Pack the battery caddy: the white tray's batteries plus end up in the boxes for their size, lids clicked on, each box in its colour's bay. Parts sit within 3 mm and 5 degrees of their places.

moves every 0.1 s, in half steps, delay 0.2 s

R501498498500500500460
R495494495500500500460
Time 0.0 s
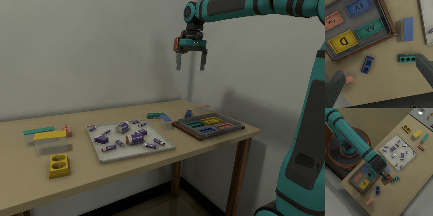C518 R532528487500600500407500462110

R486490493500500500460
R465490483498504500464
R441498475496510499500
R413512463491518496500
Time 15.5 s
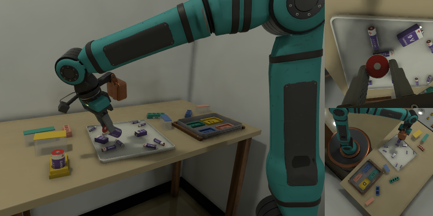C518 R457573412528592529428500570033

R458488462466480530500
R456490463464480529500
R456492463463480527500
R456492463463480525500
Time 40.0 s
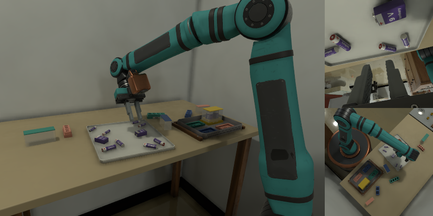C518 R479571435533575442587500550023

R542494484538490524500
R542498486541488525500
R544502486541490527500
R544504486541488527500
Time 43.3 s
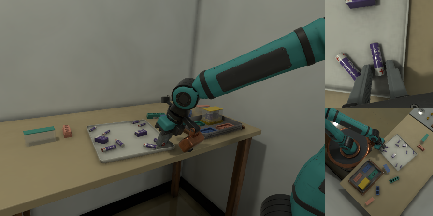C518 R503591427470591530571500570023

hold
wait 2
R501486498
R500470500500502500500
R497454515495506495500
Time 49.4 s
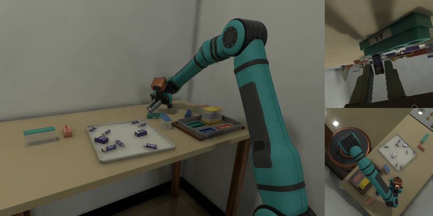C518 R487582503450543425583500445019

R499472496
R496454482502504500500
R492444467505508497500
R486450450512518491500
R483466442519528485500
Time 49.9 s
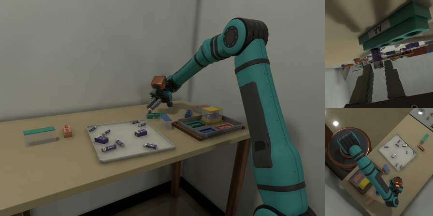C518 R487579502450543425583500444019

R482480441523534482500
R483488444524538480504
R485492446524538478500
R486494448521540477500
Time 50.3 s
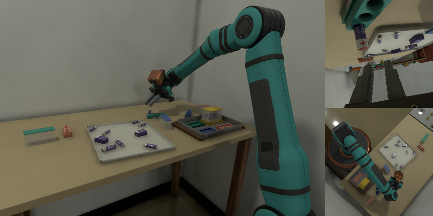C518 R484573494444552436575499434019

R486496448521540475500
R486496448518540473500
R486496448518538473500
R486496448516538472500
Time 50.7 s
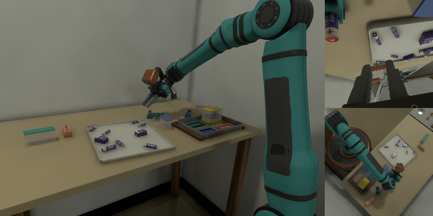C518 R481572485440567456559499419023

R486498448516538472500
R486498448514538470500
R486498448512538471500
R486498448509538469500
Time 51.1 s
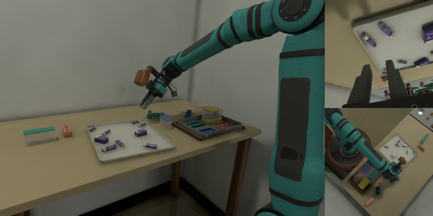C518 R479572477445580475540499408023

R486500448507538470500
R484500448507538470500
R486500448505538468500
R486500448503540469500
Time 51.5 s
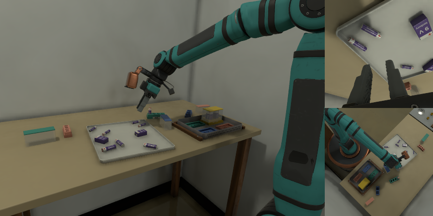C518 R476573468456589491519499402023

R486502450501540469500
R486502448499540469500
R486504448497538468500
R486504448495538468500
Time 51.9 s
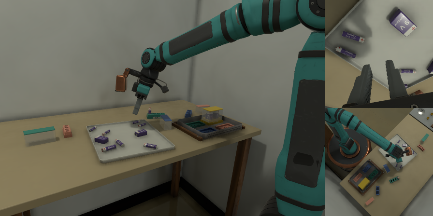C518 R474573460472596501497500400023

R484504450493538469500
R484504450491538469500
R486504448489538470500
R486506448487538470500
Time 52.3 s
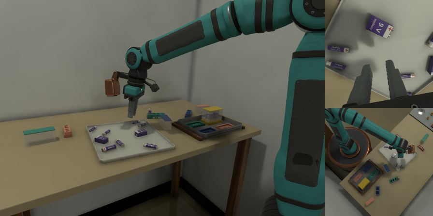C518 R471575452490600502475500403023

R486508448485538471500
R486508448485538471500
R486510450483538471500
R486510450482538473500
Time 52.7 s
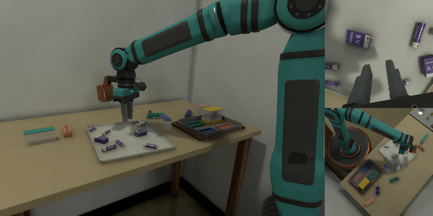C518 R468576443507600496455500411023

R486512450480538474500
R488514449478536476500
R486518450481532480500
R487522452482528484500
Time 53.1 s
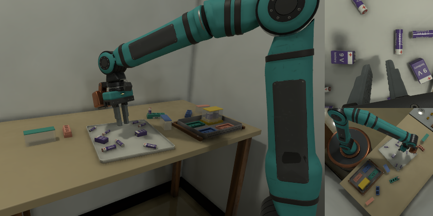C518 R466578435521596483437500423023

R489526460487520489500
R493526469490512494500
R498520482495506497500
hold
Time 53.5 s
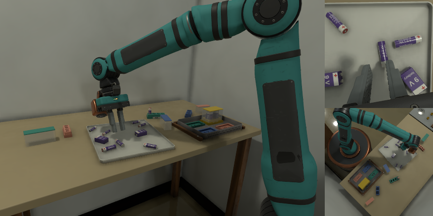C518 R463582428527592470425500434023

hold
hold
hold
hold
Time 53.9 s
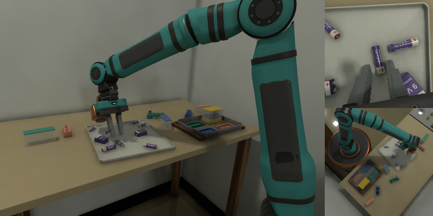C518 R463585425527591467423500436023

hold
R504496499
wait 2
R502508500
R502518500
R502526500
R502526500
R502522500
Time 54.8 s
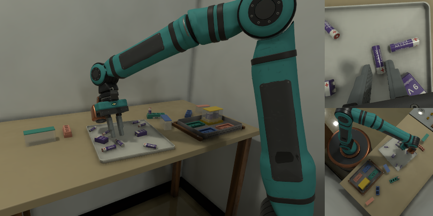C518 R463586425527591467423500436023

R502516500
hold
hold
R502500500
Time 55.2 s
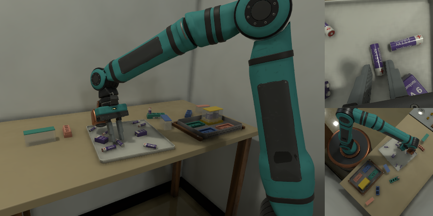C518 R463590425527591467423500436023

R502498500500498500483
hold
hold
hold
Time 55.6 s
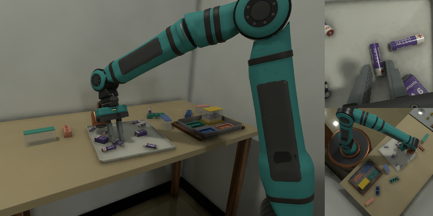C518 R463591426527591467423500436017

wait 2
R502486500
R504472501502500501500
R509454514505496505500
R515444529510488508500
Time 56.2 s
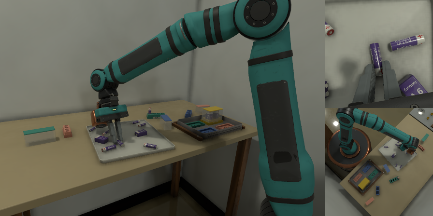C518 R463590426528590467424500436013

R519448545513480513500
R522456550519472518500
R522468552522468524500
R522474552522466526500
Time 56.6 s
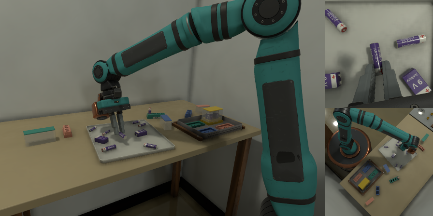C518 R465582431525593474428500430013

R522478552523466528500
R523480554521464528500
R523482554521464530500
R523482554519466530500
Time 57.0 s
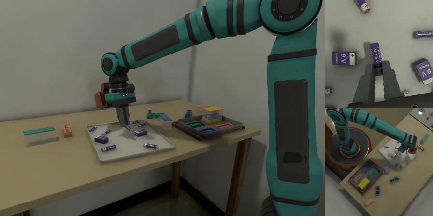C518 R468578439514598489443499418013

R523484554517466531500
R522486552515466531500
R525488554514466532500
R525488554512466532500
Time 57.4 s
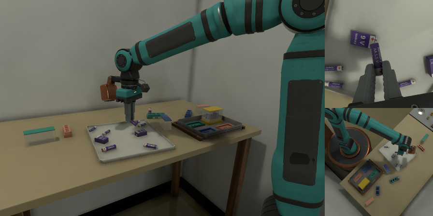C518 R471576447500600500458500409013

R525488554508466533500
R523488554508466535500
R523490554506466536500
R523490554506466534500
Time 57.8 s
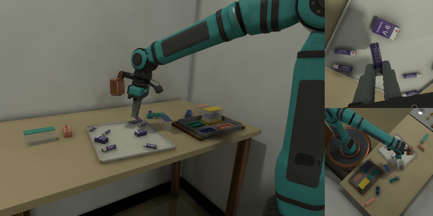C518 R475575456482598504477500403013

R523492554504466534500
R522492552501466533500
R522492552499466533500
R523492554497468533500
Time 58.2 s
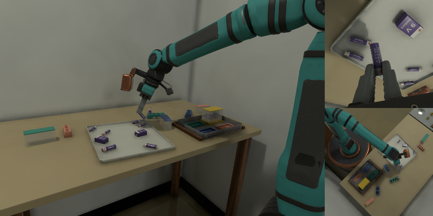C518 R478574465463593501496500400013

R523494554496468534500
R523494554496466534500
R523494554494466534500
R523496554491464533500
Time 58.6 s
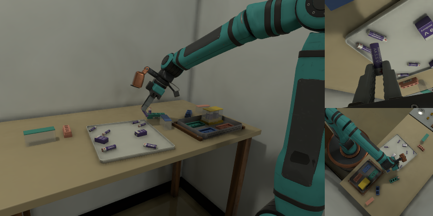C518 R481573474446584491515499401013

R523496554489466533500
R521498555487466532500
R521498555487466532500
R521498555485464532500
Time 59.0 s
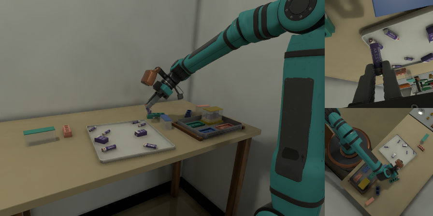C518 R485572483435572476535500406013

R523500554482464531500
R523502556482466529500
R523506556483470524500
R523510556486476520500
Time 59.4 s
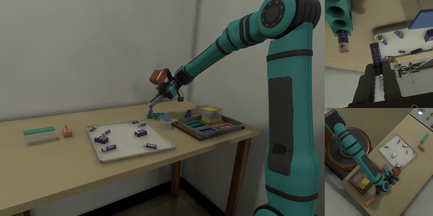C518 R488573492430557457552500415013

R521514546489484513500
R516516533494490508500
R508510519
hold
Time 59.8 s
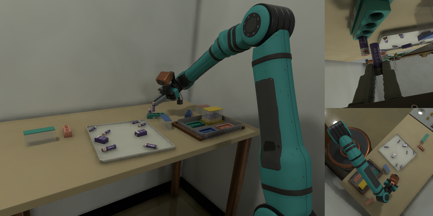C518 R492575502431544442565500424013

hold
hold
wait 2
R500498498
hold
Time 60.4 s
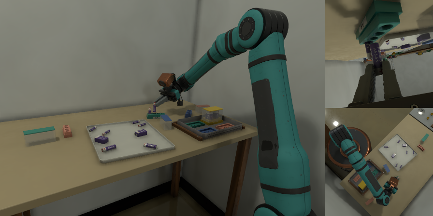C518 R493576504432543441566500425013

hold
R500504498
R500510498
R500516498
R500520498
R501522498
R501522498
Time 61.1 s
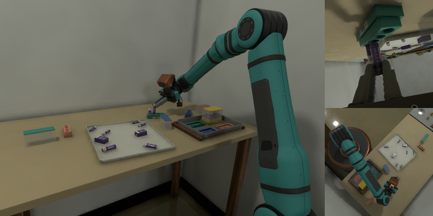C518 R492577504432543441566500425013

R501518498
R500512500
R500506500
hold
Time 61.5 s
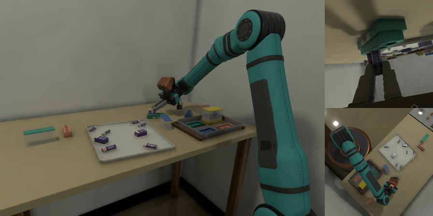C518 R493581504432542441566500425013

hold
hold
R501498498500500500510
R501498498500500500506
hold
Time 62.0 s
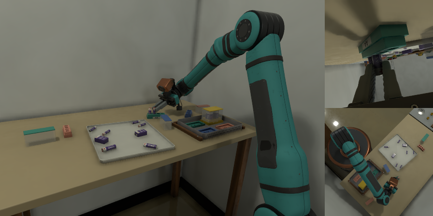C518 R492582504432543441566500425013

hold
R502496500
R507488504
R514478507
R520464497501502498500
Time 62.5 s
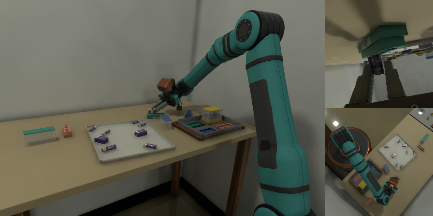C518 R493582504432543441566500425019

R522456480505504495500
R516460453511510485500
R507470433519518477500
R500482420524524470500
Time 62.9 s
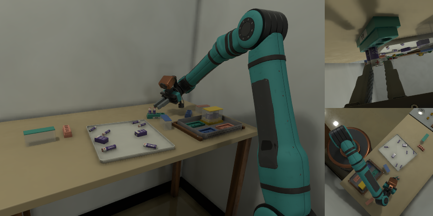C518 R495578504432544442565500424019

R498488420525526465504
R496494423522528464500
R497496425522528462500
R497496425520528463500
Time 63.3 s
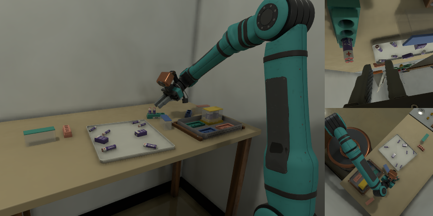C518 R496574493434560455556500417023

R497496425520526463500
R495496425520526461500
R495498425518526461500
R495498425515528460500
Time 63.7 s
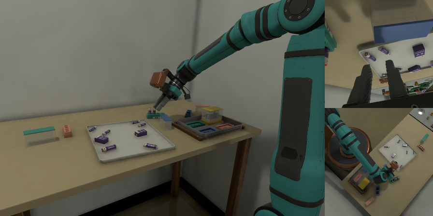C518 R495574480443577473542499409023

R495500425513528460500
R495500425511526460500
R495500425511526458500
R495502427509526459500
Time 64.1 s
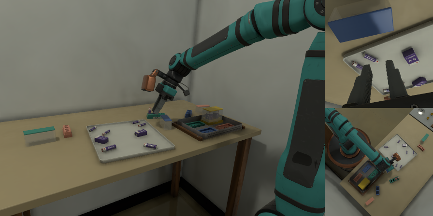C518 R494575467462592489526499403023

R495502425507528457500
R495504425505528458500
R495504425503528458500
R495506425503526458500
